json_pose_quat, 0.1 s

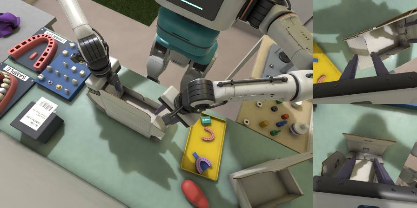R 484 -115 891, 0 12 -99, -100 -3 -1, 59. L 473 106 923, 4 -25 -97, -19 -95 24, 45. Camera 705 143 1541, -39 -13 -91, -49 87 9
{"right": {"position": [0.484, -0.115, 0.891], "rotation": [0.046, -0.715, 0.697, 0.042], "gripper": 0.059}, "left": {"position": [0.473, 0.106, 0.923], "rotation": [0.126, 0.987, -0.093, 0.030], "gripper": 0.045}}

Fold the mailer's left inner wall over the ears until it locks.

{"right": {"position": [0.483, -0.115, 0.879], "rotation": [0.041, -0.715, 0.696, 0.042]}, "left": {"position": [0.475, 0.112, 0.913], "rotation": [0.164, 0.986, -0.029, 0.019]}}
